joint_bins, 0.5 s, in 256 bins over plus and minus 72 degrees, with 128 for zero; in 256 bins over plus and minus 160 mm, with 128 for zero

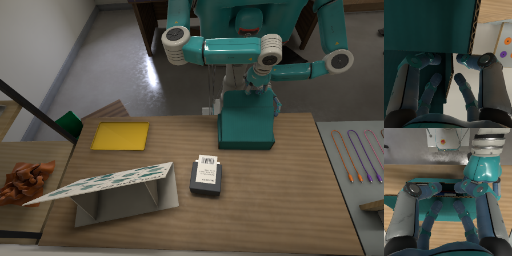R joints 84 23 -68 88 98 -96 38, 385 -8 226, -22 0 -98, 70 69 -15, 29, tips 0 -22 123, 22 0 123, 0 21 123, -22 0 123. L joints 51 24 -95 109 -30 -101 65, 446 76 114, 98 2 -20, -16 65 -75, 35, tips 0 25 123, 23 0 123, 0 -23 123, -23 0 123. Torso joints 505. Base. Camera 919 -212 810, -52 -6 -85, 0 100 -7

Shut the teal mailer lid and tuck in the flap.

128 128 128 128 128 128 128 63 128 128 128 128 128 128 128 129 128 128 128 128 127 129 127 132 127 125 126 66 128 128 128 128 128 128 128 128 128 128 128 128 128 128 128 128
